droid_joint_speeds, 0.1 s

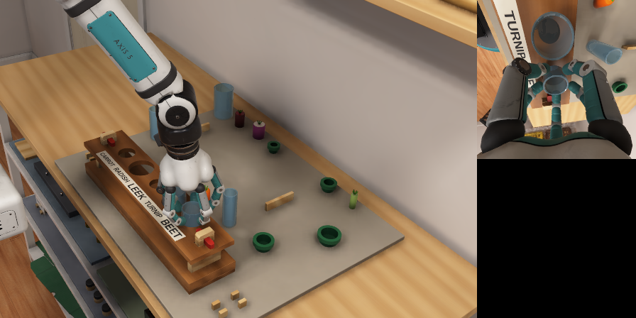R joints 22 18 129 6 27 29, 465 -149 978, 13 0 -99, 56 -82 7, 45, tips 0 -31 147, 28 -9 147, 17 25 147, -19 25 147, -30 -10 146. Torso joints 754. Base. Camera 3 -905 1729, 49 65 -58, 82 -58 4

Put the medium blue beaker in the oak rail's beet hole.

[0.00, 0.00, 0.00, 0.00, 0.00, 0.00, 0.65, 0.000, 0.000, 0.000, 0.000, 0.000, 0.000, 0.000, 0.000, 0.000, 0.000, 0.000, 0.000, 0.000, 0.000, 0.000, 0.000, 0.000, 0.000, 0.00]
